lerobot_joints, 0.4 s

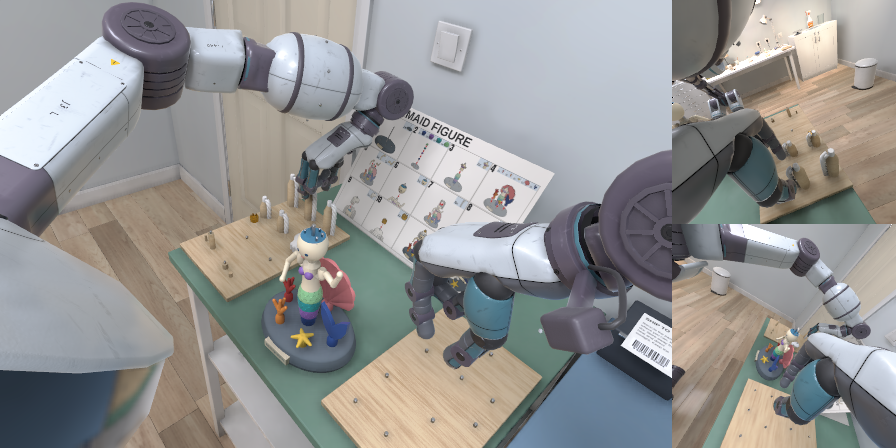R joints 148 56 -86 128 117 -62 -5, 517 -59 273, 0 0 -100, 19 98 0, 7, tips 21 39 153, 24 78 155, 9 54 93. L joints 146 39 -125 68 119 -115 -152, 767 423 108, -1 21 -98, 100 2 0, 21, tips 21 -28 153, 22 -86 155, 9 -54 93. Torso joints 288. Camera 239 -167 609, 57 56 -60, 74 -67 8
{"right_j1.pos": 148.1, "right_j2.pos": 55.8, "right_j3.pos": -86.2, "right_j4.pos": 128.5, "right_j5.pos": 116.6, "right_j6.pos": -62.4, "right_j7.pos": -4.8, "right_grip.pos": 6, "right_thumb_x.pos": 21.1, "right_thumb_y.pos": 38.7, "right_thumb_z.pos": 153.2, "right_index_x.pos": 23.7, "right_index_y.pos": 77.5, "right_index_z.pos": 154.8, "right_middle_x.pos": 8.8, "right_middle_y.pos": 54.0, "right_middle_z.pos": 92.9, "left_j1.pos": 146.1, "left_j2.pos": 38.7, "left_j3.pos": -125.3, "left_j4.pos": 68.5, "left_j5.pos": 118.5, "left_j6.pos": -114.8, "left_j7.pos": -152.3, "left_grip.pos": 18, "left_thumb_x.pos": 21.3, "left_thumb_y.pos": -28.4, "left_thumb_z.pos": 153.1, "left_index_x.pos": 22.4, "left_index_y.pos": -86.3, "left_index_z.pos": 154.7, "left_middle_x.pos": 9.0, "left_middle_y.pos": -54.2, "left_middle_z.pos": 92.5, "t1.pos": 288.2}

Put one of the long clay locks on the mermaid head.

{"right_j1.pos": 148.1, "right_j2.pos": 55.8, "right_j3.pos": -86.2, "right_j4.pos": 128.5, "right_j5.pos": 116.6, "right_j6.pos": -62.4, "right_j7.pos": -4.8, "right_grip.pos": 5, "right_thumb_x.pos": 21.7, "right_thumb_y.pos": 38.5, "right_thumb_z.pos": 152.9, "right_index_x.pos": 23.6, "right_index_y.pos": 77.9, "right_index_z.pos": 154.9, "right_middle_x.pos": 8.8, "right_middle_y.pos": 54.1, "right_middle_z.pos": 92.3, "left_j1.pos": 145.9, "left_j2.pos": 38.8, "left_j3.pos": -125.3, "left_j4.pos": 68.5, "left_j5.pos": 118.3, "left_j6.pos": -114.6, "left_j7.pos": -152.3, "left_grip.pos": 10, "left_thumb_x.pos": 21.4, "left_thumb_y.pos": -35.4, "left_thumb_z.pos": 153.2, "left_index_x.pos": 22.8, "left_index_y.pos": -79.3, "left_index_z.pos": 154.3, "left_middle_x.pos": 9.0, "left_middle_y.pos": -54.6, "left_middle_z.pos": 92.2, "t1.pos": 288.2}
